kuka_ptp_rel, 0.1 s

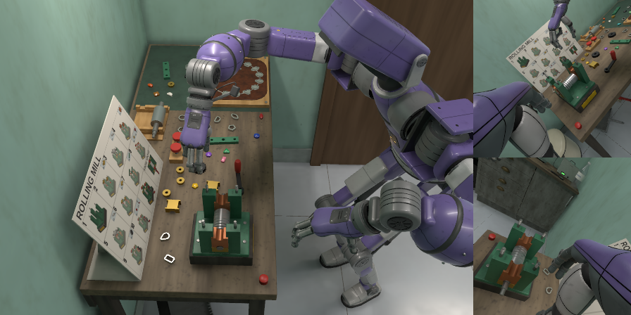R joints 129 32 -81 80 97 -66 -6, 616 -51 227, -1 0 -100, 58 81 0, 61, tips 15 9 124, 24 87 126, 6 84 125, -10 40 67. L joints 132 84 -72 113 107 -77 -8, 448 310 272, 0 0 -100, -77 64 0, 96, tips 15 12 123, 21 -106 124, 4 -106 125, -13 -107 122. Torso joints 321. Base. Camera 795 715 1095, -23 -63 -74, -94 35 -1

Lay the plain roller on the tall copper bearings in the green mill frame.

R: PTP_REL {A1 1.07, A2 3.72, A3 -1.79, A4 1.59, A5 -1.12, A6 0.89, A7 3.55}
R: GRIP(53.3)
R: SET_index({index_x 0.0, index_y 3.1, index_z 0.2})
R: SET_middle({middle_x 0.0, middle_y -3.0, middle_z 0.0})
L: PTP_REL {A1 -0.38, A2 -0.04, A3 0.59, A4 0.03, A5 -0.01, A6 -0.16, A7 0.10}
